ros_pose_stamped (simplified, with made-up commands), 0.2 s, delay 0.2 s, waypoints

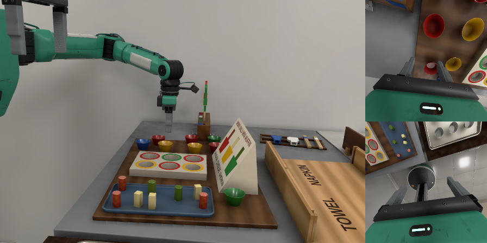R 444 -170 366, 0 0 -100, 0 -100 0, 110. L 549 417 74, 0 0 -100, 16 -99 0, 60. Base. Camera 786 -683 386, -16 95 -25, 98 18 4
right_pose: {position: {x: 0.4440, y: -0.1697, z: 0.3656}, orientation: {x: 1.000, y: -0.001, z: -0.001, w: 0.000}}
right_gripper: {position: 0.1100}
left_pose: {position: {x: 0.5491, y: 0.4169, z: 0.0743}, orientation: {x: 0.997, y: 0.083, z: -0.001, w: 0.001}}
left_gripper: {position: 0.0603}
base: {forward: 0.0000, left: 0.0000, turn_left: 0.000}

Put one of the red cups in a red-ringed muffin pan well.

right_pose: {position: {x: 0.4442, y: -0.1695, z: 0.3655}, orientation: {x: 1.000, y: 0.000, z: -0.001, w: 0.000}}
left_pose: {position: {x: 0.5473, y: 0.4145, z: 0.0740}, orientation: {x: 0.997, y: 0.081, z: 0.002, w: 0.001}}
base: {forward: 0.0010, left: -0.0003, turn_left: 0.000}
